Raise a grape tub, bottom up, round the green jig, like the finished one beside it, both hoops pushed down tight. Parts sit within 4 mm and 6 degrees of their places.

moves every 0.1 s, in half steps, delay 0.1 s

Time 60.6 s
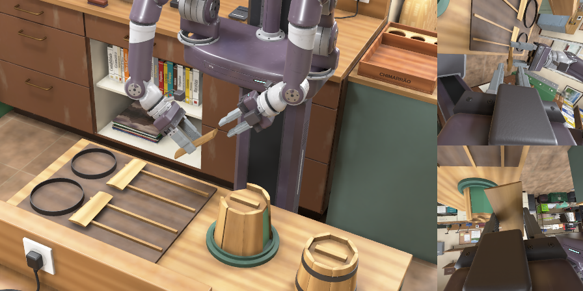C536 R496796656570567474529506595053e465691690 L515777651427565518438425523028e562671653

Le495500482
Le495500482
L501500501
hold
Le498502487
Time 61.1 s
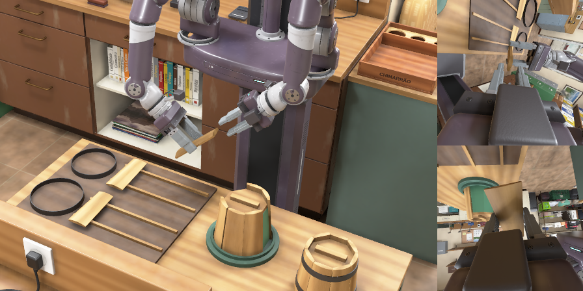C536 R496796656571566474530506595053e465691690 L515777651427565518438425523028e562671652

hold
L500498503499502501500
L500498503
L501498501500500500500
hold
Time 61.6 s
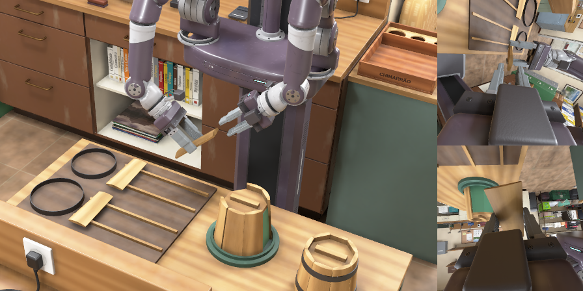C536 R496796656571566474530506595053e465691690 L515777651426565519439424523028e562671652

L499500504
L489508509
L479516511499500499500
L473520511
L472522512
